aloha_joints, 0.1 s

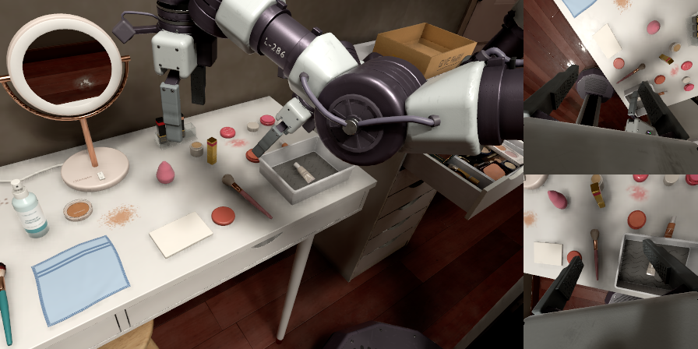R joints 6 19 -21 118 -4 -95 51, 489 -222 895, 45 -18 -87, -39 -92 -2, 104. L joints 56 -20 -18 57 10 -115 18, 617 -47 1037, 0 0 -100, 0 -100 0, 104. Torso joints 828. Camera 434 435 1359, 8 -75 -65, -98 -18 9
[0.972, -0.355, -0.323, 0.995, 0.174, -2.012, 0.312, 1.00, 0.104, 0.333, -0.363, 2.062, -0.064, -1.666, 0.888, 1.00, 0.828]

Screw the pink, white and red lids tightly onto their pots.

[0.972, -0.356, -0.323, 0.993, 0.174, -2.010, 0.313, 1.00, 0.129, 0.280, -0.379, 2.055, -0.026, -1.720, 0.833, 1.00, 0.829]
